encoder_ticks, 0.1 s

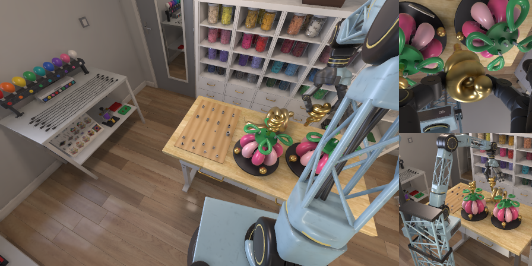R joints 0 21 -17 94 -8 80 84, 611 -188 383, -30 -15 -94, -11 -97 20, 49, tips 0 -37 175, 30 95 176, 0 35 178, -30 100 175. Torso joints 634. Base. Camera 13 220 848, 59 14 -79, 22 -97 0
2044,2289,1852,3121,1962,2960,3003,49,0,-37,175,30,95,176,0,35,178,-30,100,175,634,0,0,2048

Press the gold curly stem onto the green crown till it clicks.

2100,2295,1840,3121,1948,2938,2943,34,0,-17,170,30,95,176,0,4,168,-30,100,175,634,0,0,2048
